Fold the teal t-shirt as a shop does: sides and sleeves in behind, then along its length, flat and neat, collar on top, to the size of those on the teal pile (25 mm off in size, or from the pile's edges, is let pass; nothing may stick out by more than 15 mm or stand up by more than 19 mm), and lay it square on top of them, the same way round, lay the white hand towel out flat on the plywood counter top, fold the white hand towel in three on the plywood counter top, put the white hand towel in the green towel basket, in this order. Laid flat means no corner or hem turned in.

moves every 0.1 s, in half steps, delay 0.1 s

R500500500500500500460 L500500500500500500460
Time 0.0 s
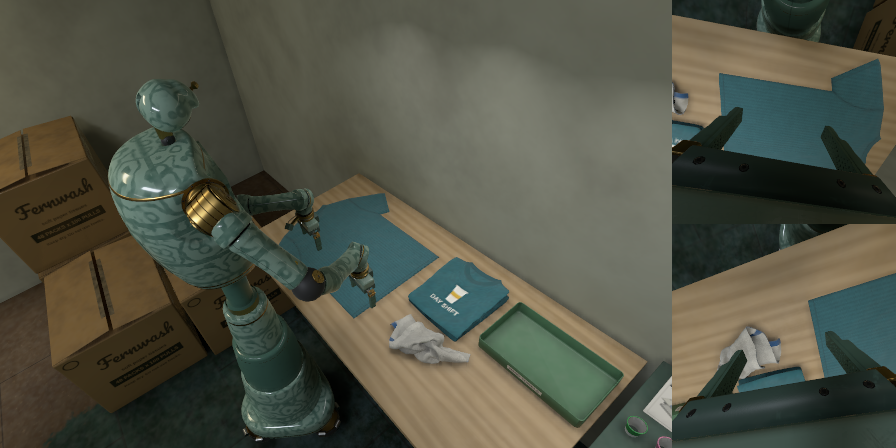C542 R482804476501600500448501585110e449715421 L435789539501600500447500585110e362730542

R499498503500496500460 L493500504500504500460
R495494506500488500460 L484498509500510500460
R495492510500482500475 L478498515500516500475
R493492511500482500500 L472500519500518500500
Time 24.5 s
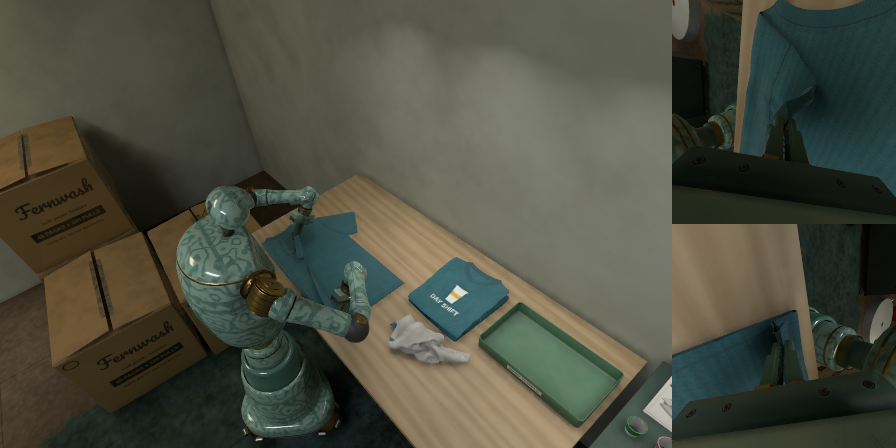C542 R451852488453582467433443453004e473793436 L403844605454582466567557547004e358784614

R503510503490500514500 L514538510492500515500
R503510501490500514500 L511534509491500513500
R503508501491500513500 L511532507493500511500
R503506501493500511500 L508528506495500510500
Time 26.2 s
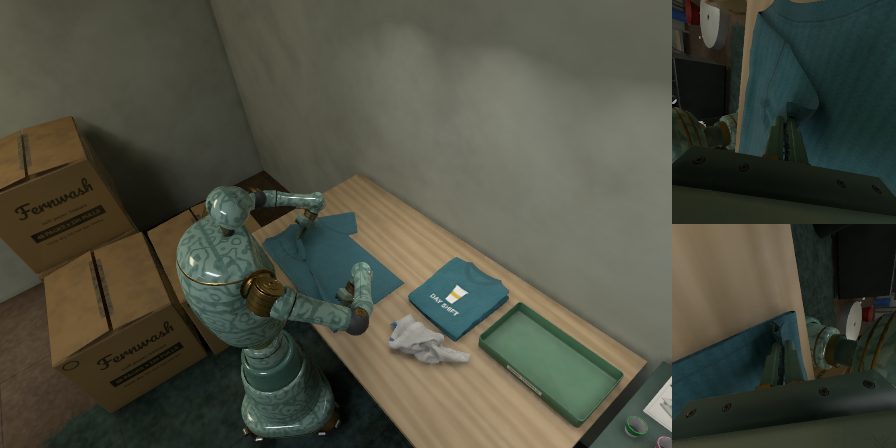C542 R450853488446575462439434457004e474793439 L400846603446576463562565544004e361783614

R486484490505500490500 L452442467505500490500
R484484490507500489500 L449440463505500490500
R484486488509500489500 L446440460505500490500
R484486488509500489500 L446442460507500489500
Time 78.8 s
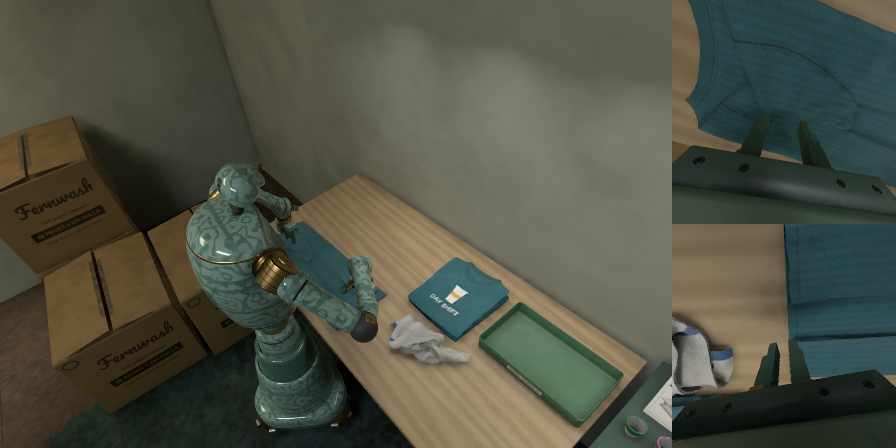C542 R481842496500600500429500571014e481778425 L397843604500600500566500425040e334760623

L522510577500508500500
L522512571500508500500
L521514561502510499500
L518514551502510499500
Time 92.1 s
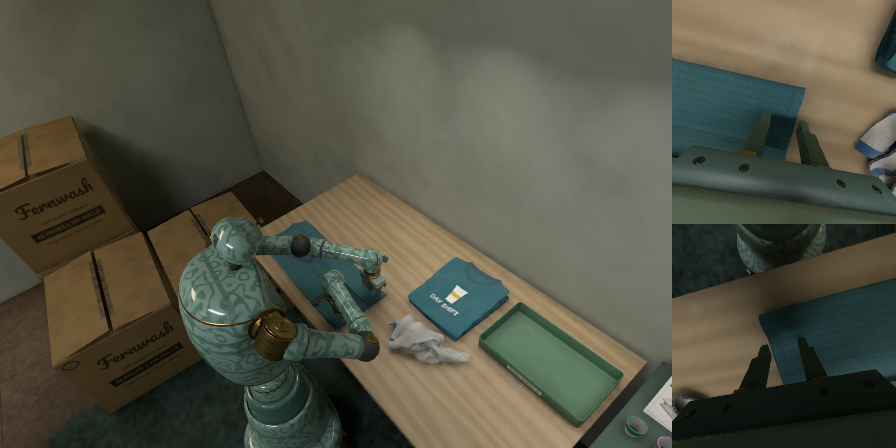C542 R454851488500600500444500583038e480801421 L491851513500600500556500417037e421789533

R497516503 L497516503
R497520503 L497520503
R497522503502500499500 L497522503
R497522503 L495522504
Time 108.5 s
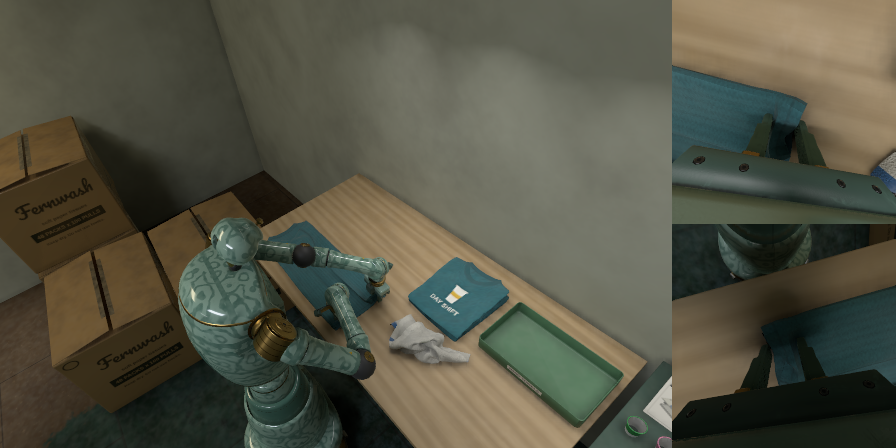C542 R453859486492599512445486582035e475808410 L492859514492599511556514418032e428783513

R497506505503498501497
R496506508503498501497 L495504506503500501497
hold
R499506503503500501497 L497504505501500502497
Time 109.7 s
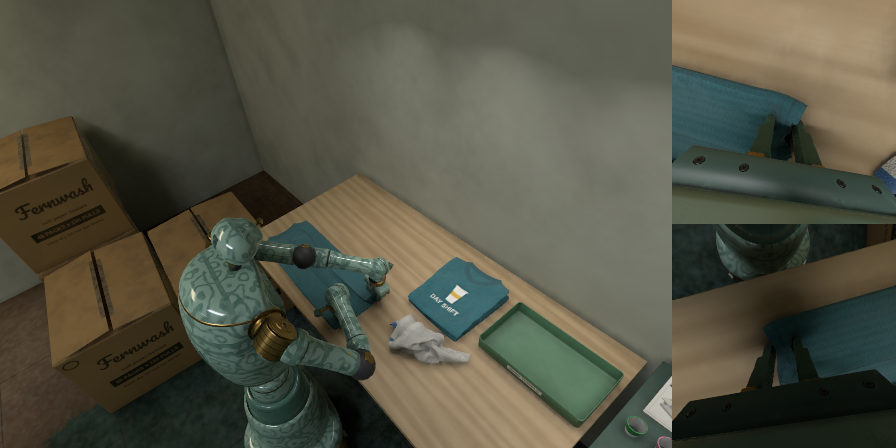C542 R452860486492599512445485582026e475808410 L492859514492599512556514418025e428783512

R499504504503500503497 L495504506502500499497
R497504505 L496504508
R496504508503500503497 L496504508501500502497
R496504508 L496504508
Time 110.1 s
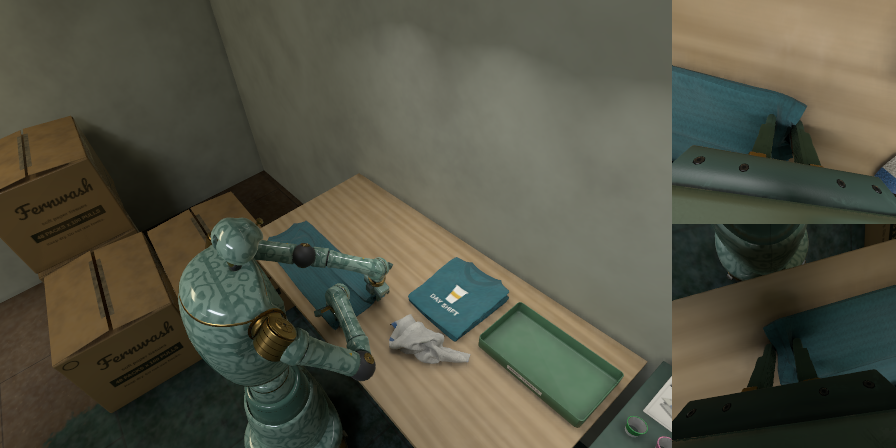C542 R452860487491599513445484582023e475808410 L492859515492599512556515418021e427784514

R498504507503498501497 L496502508502500499497
R496504508
R496504508503500501497 L495502506500498500497
R497504505 L495502506
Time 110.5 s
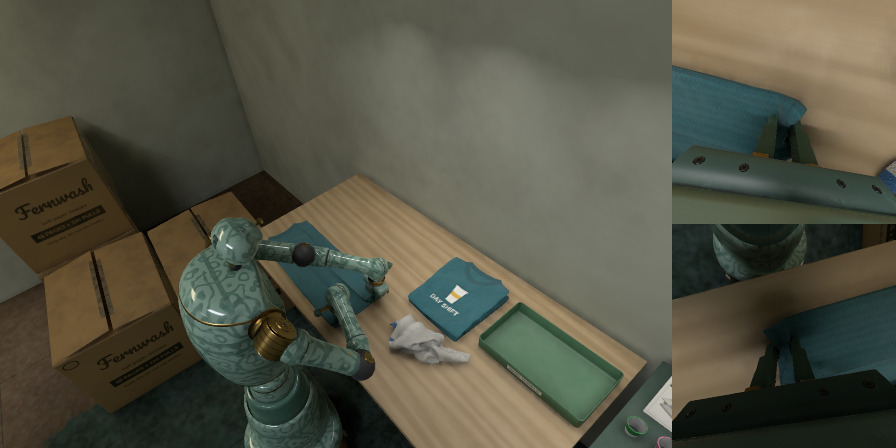C542 R452860487490599514445483582019e475809410 L491859516492599513556515419016e426786517

R497502505500500500497 L497502505500500500497
R496502508
R497502505501498502497 L497502503500500500497
R499502503
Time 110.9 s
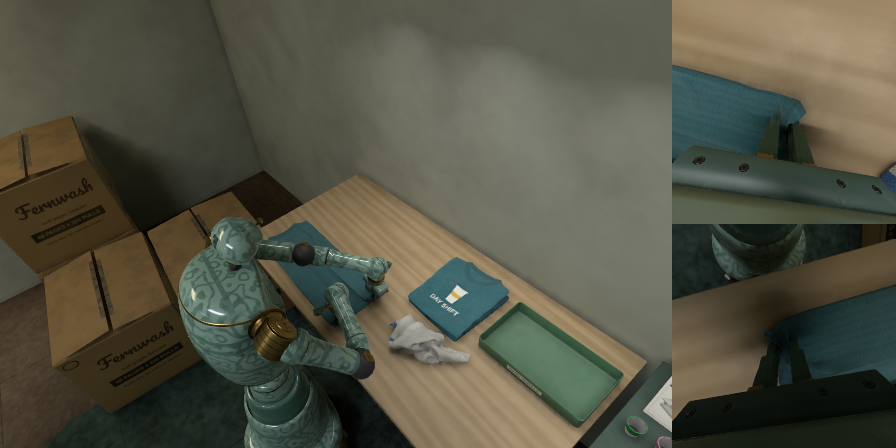C542 R451860488490599514444483581014e475809411 L491859516492599513556515419011e426786519

R500502500502500499497 L498502501498500501497
hold
R500502500500500500497 L498502501500500500497
hold
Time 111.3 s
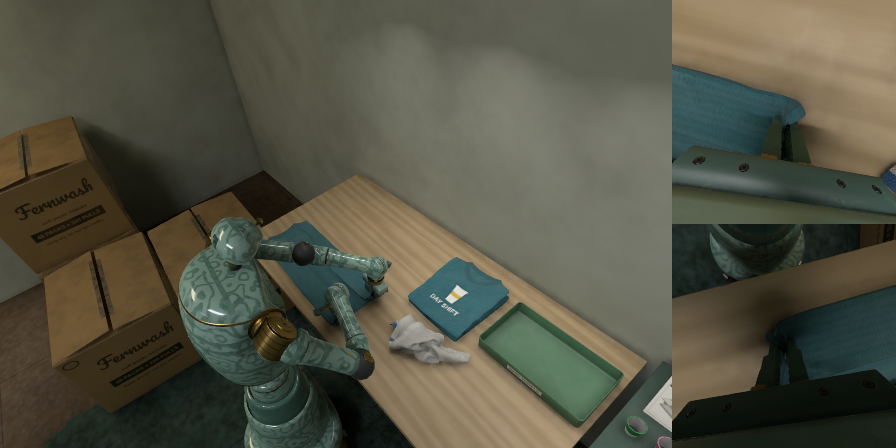C542 R451860489490598515444482581008e475809411 L491859517492599513556515418005e426787519

R499502498498500501497
hold
hold
L500502500500500500507
hold
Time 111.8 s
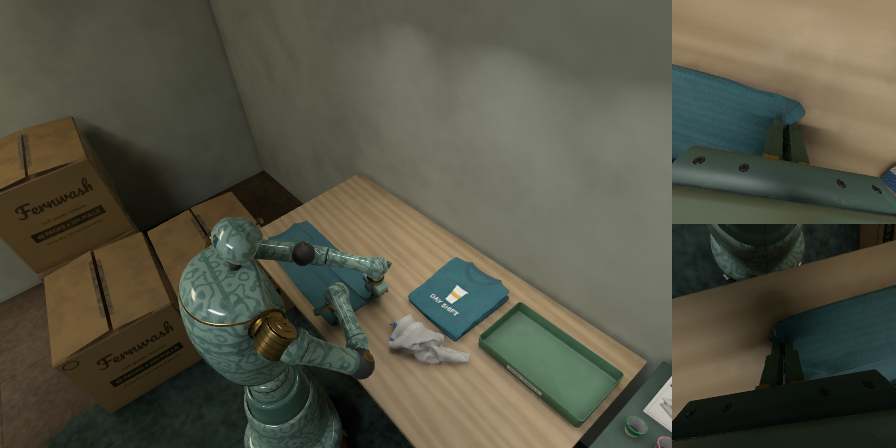C542 R451860489490598514444482581005e475809411 L491859517492599513556515418005e426786519

R502502499500500500507
hold
R499496503497502499500 L497496503498500501500
R494486506497502497500 L494486508
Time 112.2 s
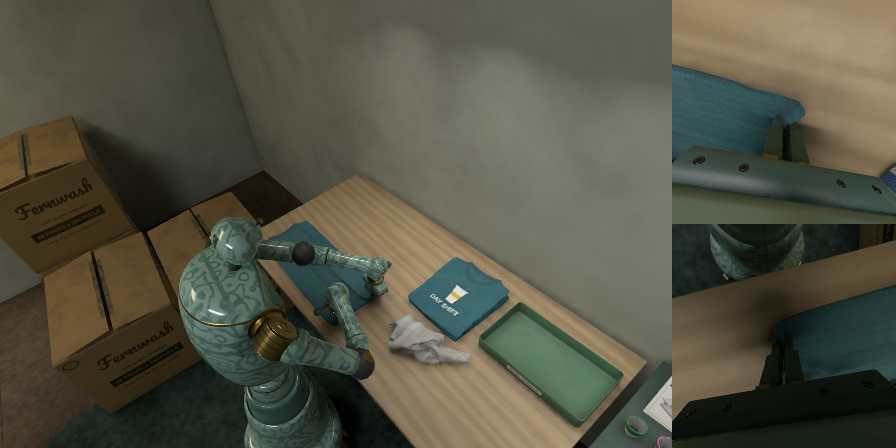C542 R451859489490599514445483582005e475809412 L491859517492599513556515418006e426787520

R491478513497500497500 L490478514497500499500
R488472516495500497500e503492530 L486472517495500497500
R486468517495500497500 L486468517
R488468516495500497500 L488468516497500499500e488496543
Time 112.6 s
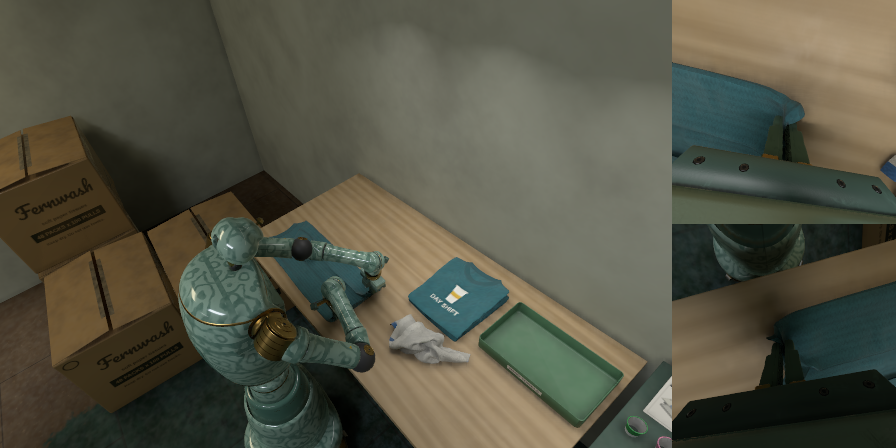C542 R449853492492599511445487582005e476807418 L488853520493599510556512418006e422789531

R490472514497500497500 L490472514497500499500
R491478511497500497500 L491478511
R494486506 L494486506498500501500
hold
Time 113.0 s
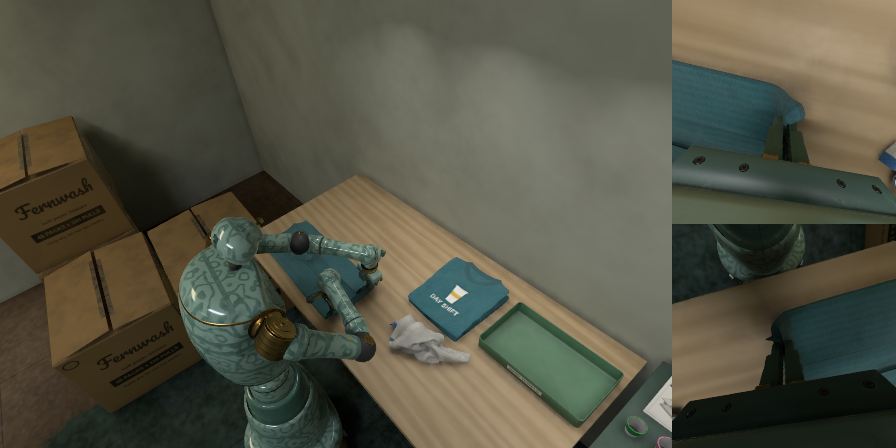C542 R447849495495599509444490582005e477804424 L486848523494599509556511418006e420788537

hold
L500500500
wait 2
L500500500
hold
L500500500
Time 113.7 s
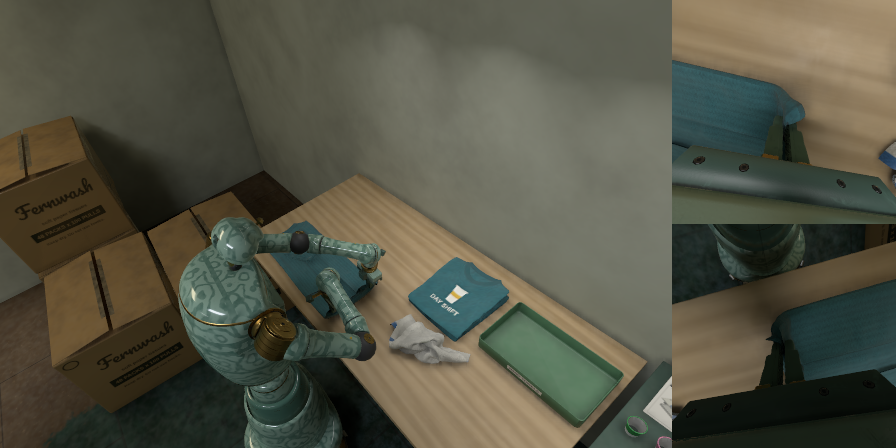C542 R447849495494599509444490582005e477804424 L487848523494599509556511418006e420788537

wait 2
R494492508 L494490506
R488482516 L490482514
R484476522 L486478523
R480472525 L482474524
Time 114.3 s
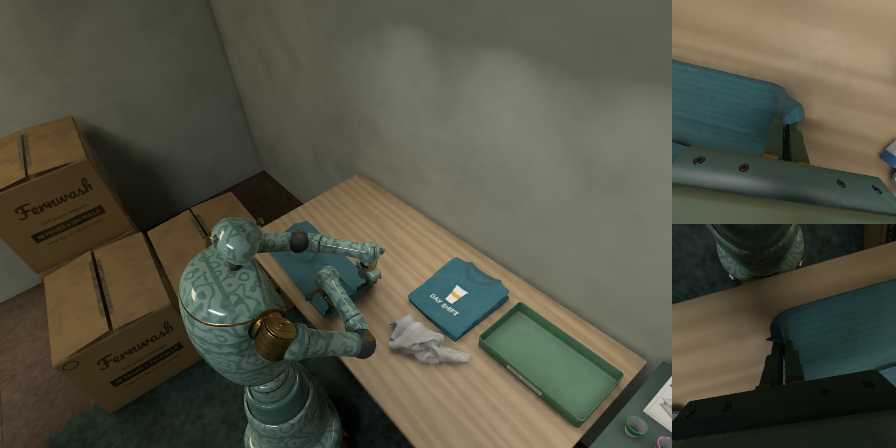C542 R445846497494599509444490582005e477802428 L485846525494599509556511418006e419788541

R479470527 L479470527
R478466532 L478466530
R475462535501500502500 L477462532
R473458535e491478545 L475460535
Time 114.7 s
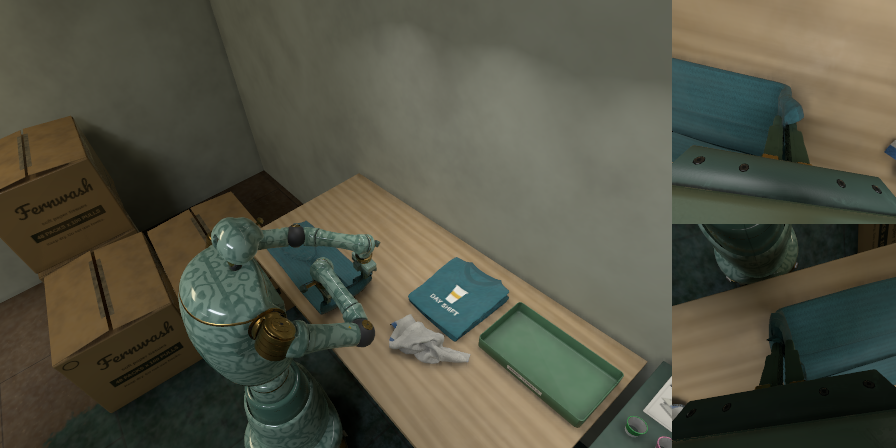C542 R441839504494599509444490582005e477797437 L481839531494599509556511418006e414786550

R472456538 L474458537
R471454540502498499500 L472456538503498501500
R469452543 L471454540
R471452540503500501500 L471452542501500502500
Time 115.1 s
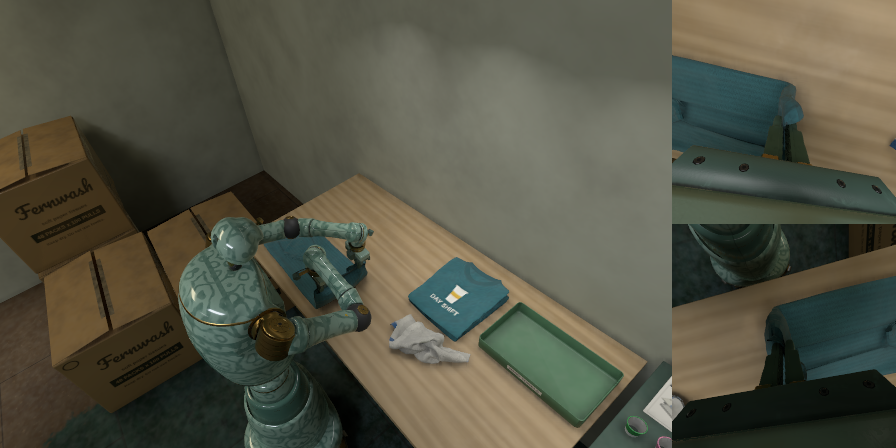C542 R435830512494599509444489582005e475789449 L475829540494599510556511418006e409781559

R469450543 L471450542
R469450543e477466549 L471448542501500502500
R471450540e475466548 L471450542
R473450540e476464543 L473452540
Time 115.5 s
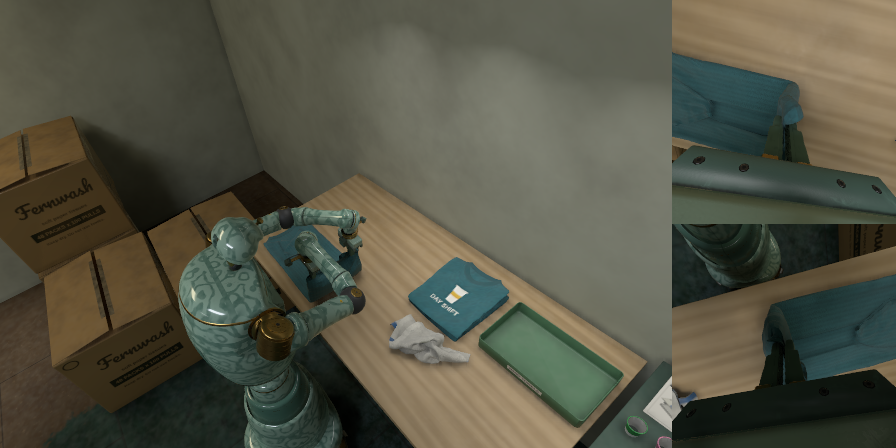C542 R428819522493599510444488582005e470781460 L469818549494599510556512418006e404774568

R472452538503500501500 L474452537501500502500
R473454535 L474454537
R477458532 L477458532
R478462530 L478462530
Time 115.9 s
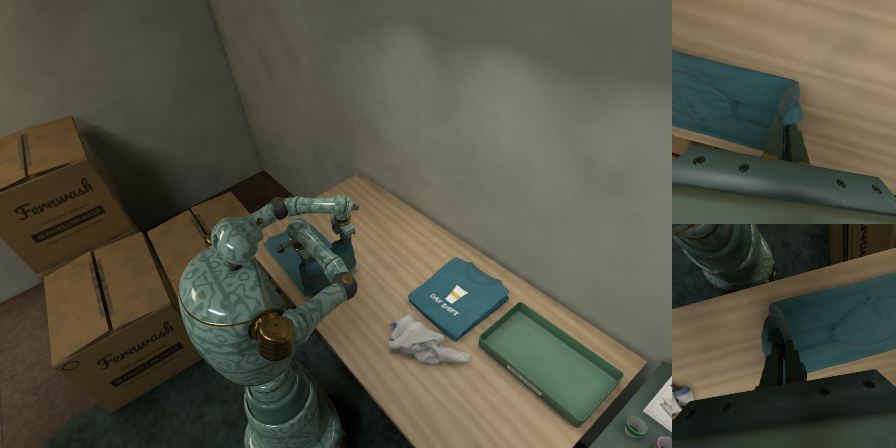C542 R423809530493599511444487582005e465773468 L463808558493599510556513418006e398767574

R481466527 L481466527
R484472522 L484472522503500501500
R491484511 L491484513
hold
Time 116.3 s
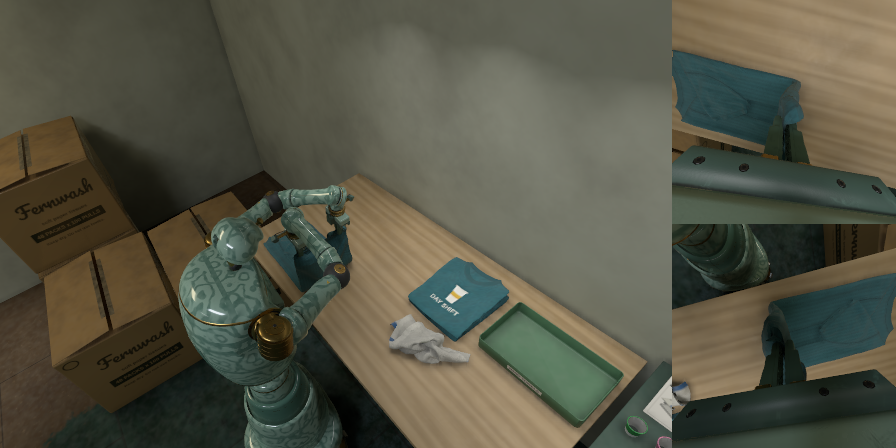C542 R419802536493599511444487582005e460768472 L459802563493599511556514418006e395762577

hold
L499498498
R497498499
hold
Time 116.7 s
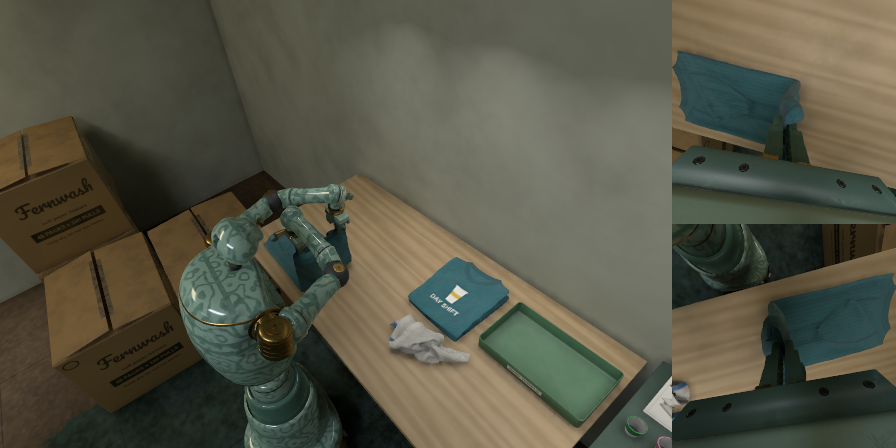C542 R419802536493599511444487582005e461768472 L459801563492599511556514418006e395762577

hold
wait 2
R501500497 L501500497 B500501500
R503500495 L503500495 B500502500
R502500493 L502498493 B500503500
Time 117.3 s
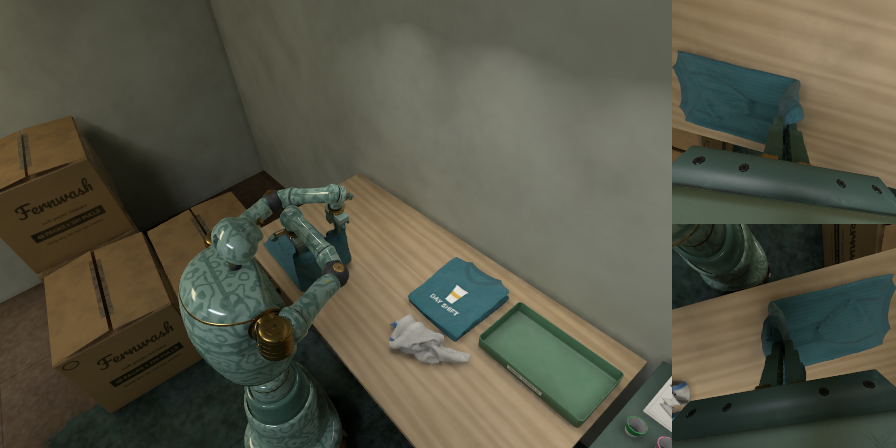C542 R419802536493599511444487582005e461768472 L459802563492599511556514418006e395762577

R504498492 L504498492 B500504500
R505498490 L505498490 B500506500
R505500488 L507498487 B500507500
R507500487e510508491 L507500487 B500507500
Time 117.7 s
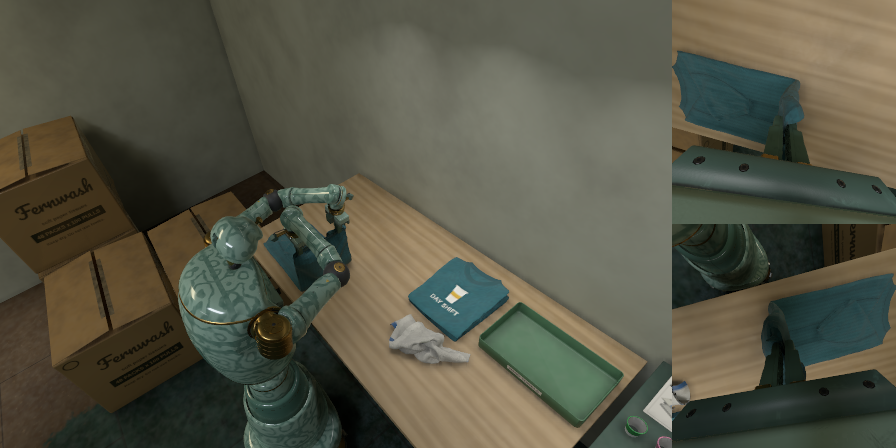C542 R419802536493599511444487582005e462768472 L459801563492599511556514418006e396762578

R508498485 L508500485 B500508500
R509498482 L509498482 B500509500
R509500482500500500500 L509498482 B500510500
R511500482 L509498482 B500511500
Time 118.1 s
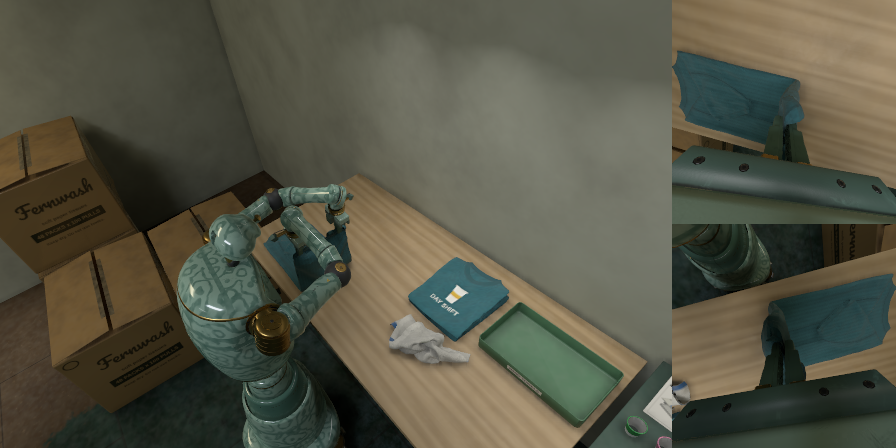C542 R419802536493599511444486582005e463769473 L459801563492599511556514418006e396762579

R512500479 L512498479 B500512500
R512498477 L512498477 B500513500
R512498477 L514500477 B500513500
R513500475 L514500477 B500514500
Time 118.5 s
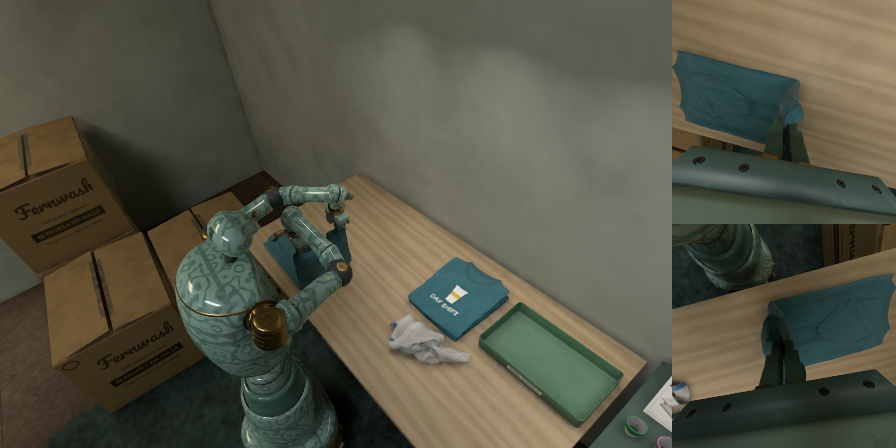C542 R419802536493599512444486582005e464768474 L459801563492599511556514418006e397761582

R513500475e519506480 L515498474 B500515500
R515498474e519508480 L515498474 B500515500
R515498472 L515500472 B500515501
R516500472 L515500472 B500516501
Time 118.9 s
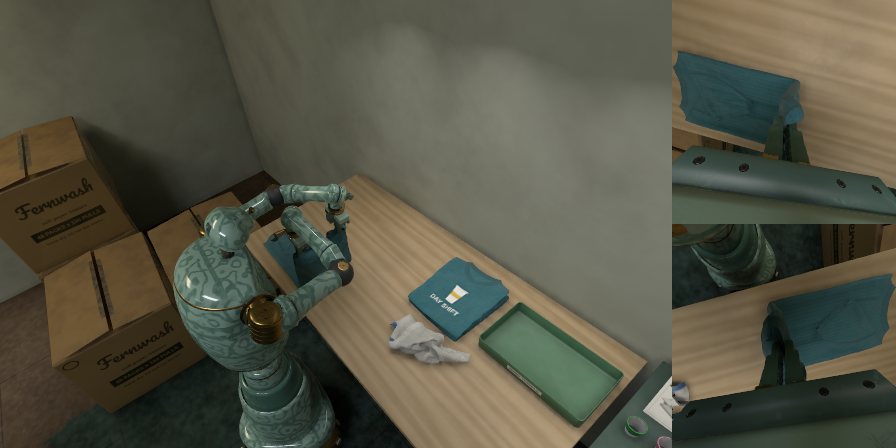C542 R419802536492599511444486582005e465769475 L459802563492599511556514418006e397761584

R516500472 L516498472 B500517500
R516500472 L516498472 B500517500
R516498470 L516498470 B500517500
R516498470 L516498470 B501516500
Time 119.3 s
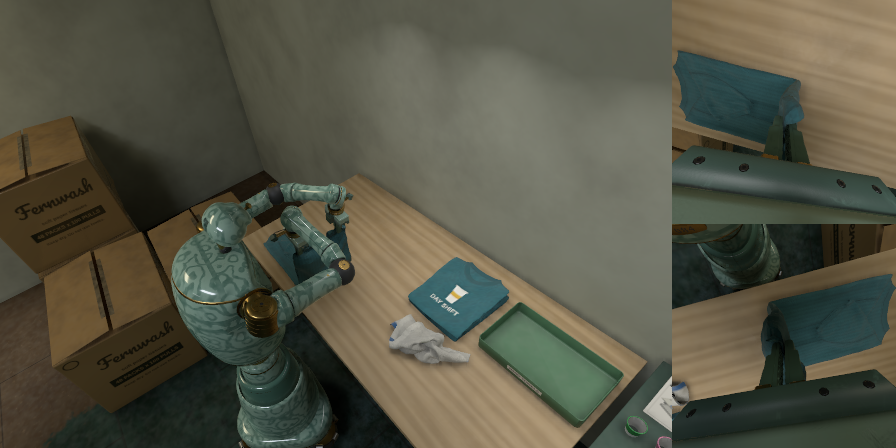C542 R419802536493599511444486582005e466769476 L459802563492599511556514418006e398760586

R516500472e517506474 L516498472 B501517500
R518500471e515508474 L516500472 B500517500
R516500472 L516500472499500498500 B500517500
R514498471 L516498472 B500516500
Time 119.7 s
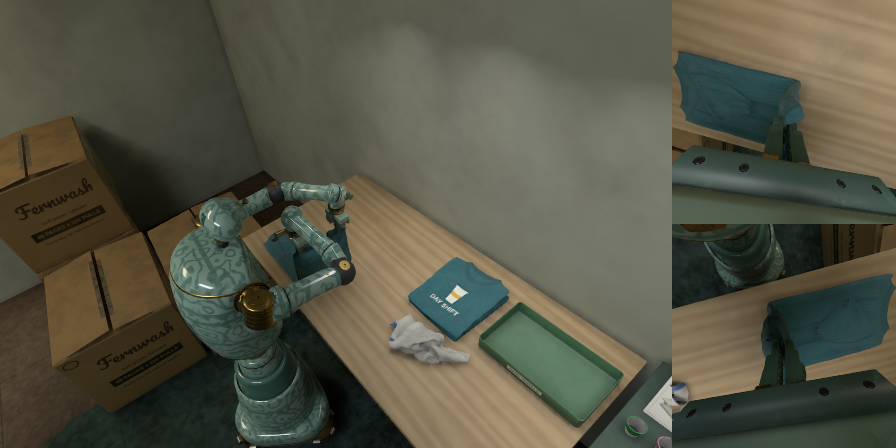C542 R419802536492599511444486582005e466770477 L459802564492599511556514418006e398759588

R516498472 L516498470 B500516500
R516498472 L516498472 B500516500
R515498472 L515498474 B500516500
R515500474e511506474 L515500474 B500515500
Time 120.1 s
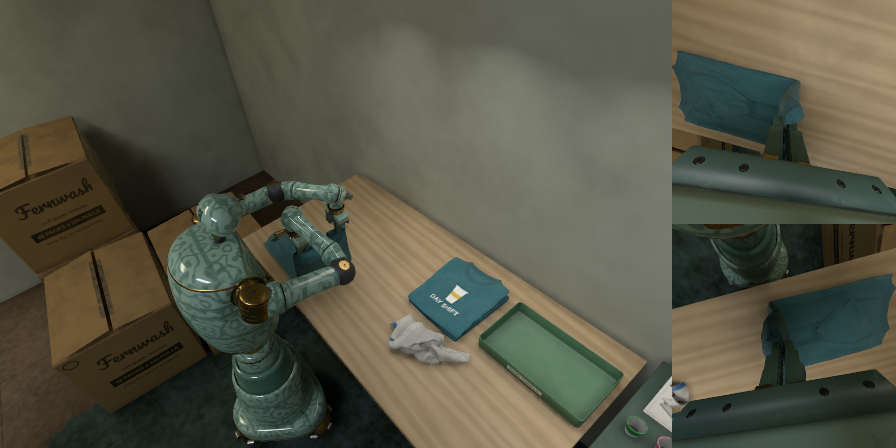C542 R419802536493599512444486582005e466769476 L459801563492599511556513418006e398759588

R515500474 L515500474 B500515501
R513500475 L513498475e516504476 B500514501
R512500477 L512498477e514506477 B500513500
R512498479 L512500477 B500513500
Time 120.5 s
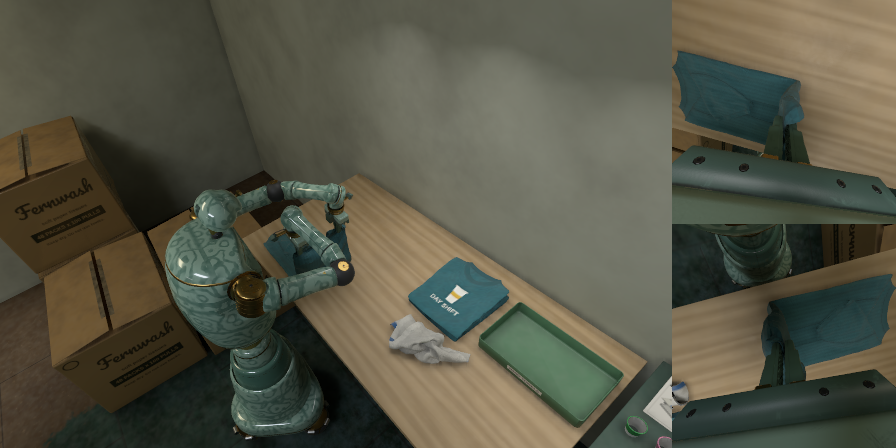C542 R418802536492599511444486582005e465770476 L458801564492599511556513418006e398759588

R512498479 L512498477 B500512500
R511500480 L511498480 B500511500
R509500481 L511498482 B500511500
R509498482 L509498482 B500510500
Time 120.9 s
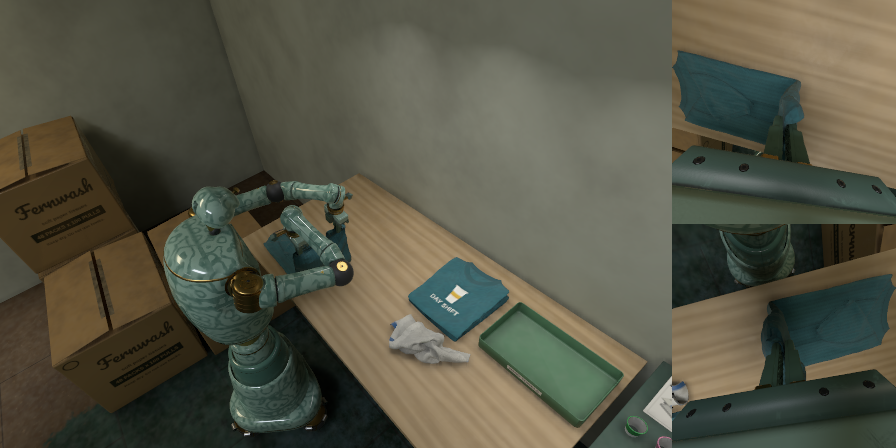C542 R419802536493599511444486582005e464770476 L459802564492599511556513418006e398759588

R508498485 L507498487 B500508500
R509500487 L507498487 B500508500
R507500487 L507500487 B500507500
R503498491e501508491 L505500490 B500506500
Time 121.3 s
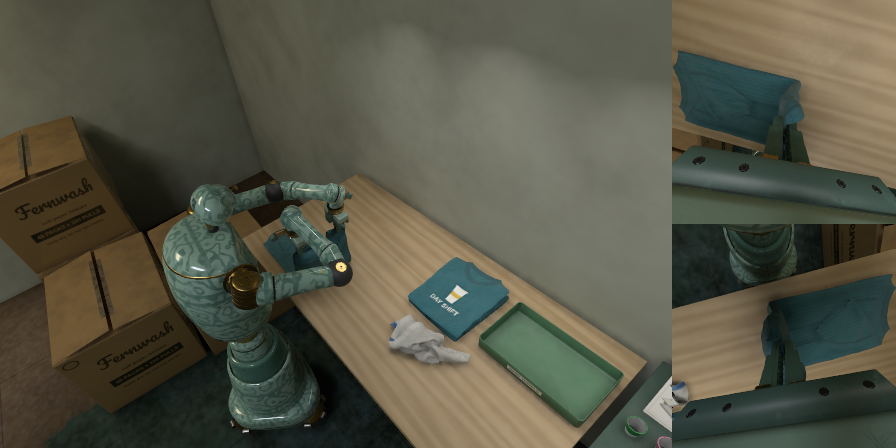C542 R418802536492599511444486582005e463770475 L458801564492599511556513418006e398759588

R504498492e500508494 L503498491 B500505500
R502500493e502502493 L504498492 B500503500
R501500496 B500502500
hold
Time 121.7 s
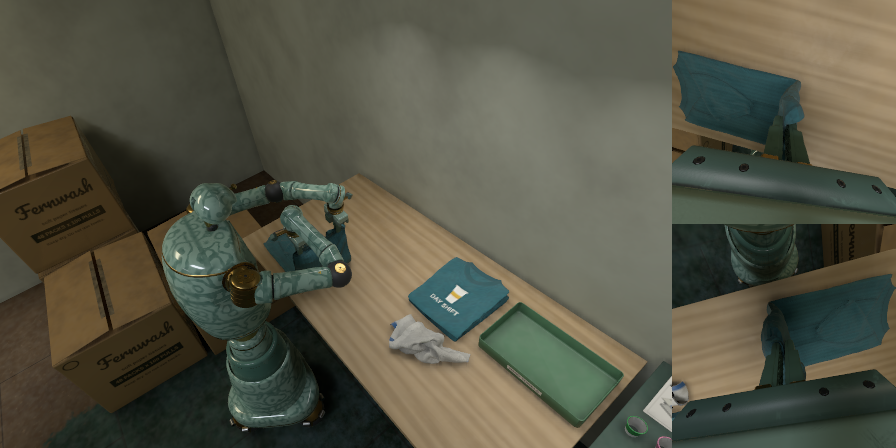C542 R418802536493599511444487582005e463771475 L458801564493599511556513418006e397759588

R499498498 L499498498
hold
hold
hold
